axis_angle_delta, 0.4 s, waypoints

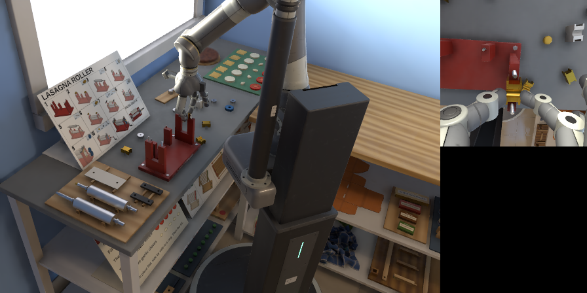R 389 214 1012, 4 -1 -100, 66 -75 3, 14, tips 0 -21 175, 30 99 175, 0 17 177, -30 99 175. Base. Camera -822 657 1870, 71 -35 -62, -38 -92 8

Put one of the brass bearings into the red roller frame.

position: 0.0 0.0 -1.0; rotation: 0.41 -0.89 0.22 0.1; gripper: 0.0; thumb: 0.0 2.2 -1.0; index: 0.0 0.0 0.0; middle: 0.0 -3.3 -1.7; ring: 0.0 0.0 0.0
base: 0.0 0.0 0.0
